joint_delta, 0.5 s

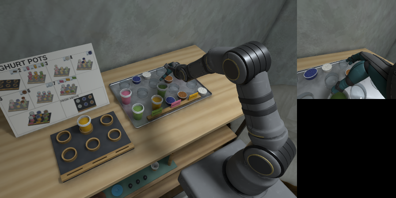R joints -14 33 -19 109 3 -14 59, 622 -24 119, 50 36 -78, 66 -74 8, 79, tips 13 -7 104, 18 85 105, 3 85 105. Torso joints 541. Base. Camera 6 435 738, 58 -36 -73, -48 -88 5

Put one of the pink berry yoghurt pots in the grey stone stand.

R648591502353500557524501t500500500i500500500m500500500 B500500500
